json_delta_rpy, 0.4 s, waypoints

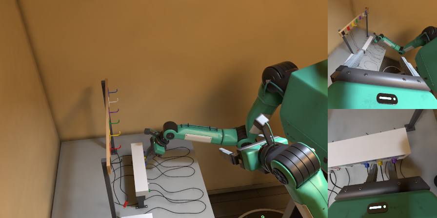R 530 -557 98, 53 -21 -82, -36 -93 1, 30. L 516 24 714, -15 -81 -56, -99 14 6, 110. Camera 983 425 1329, -37 -67 -64, -87 49 0

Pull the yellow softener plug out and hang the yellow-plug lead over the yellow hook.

{"right": {"position": {"x": -0.2, "y": -0.4, "z": -0.7}, "grip": 0.00}, "left": {"position": {"x": -0.4, "y": 0.7, "z": 0.2}, "rotation": {"roll": 0.0, "pitch": -0.1, "yaw": 0.0}}}
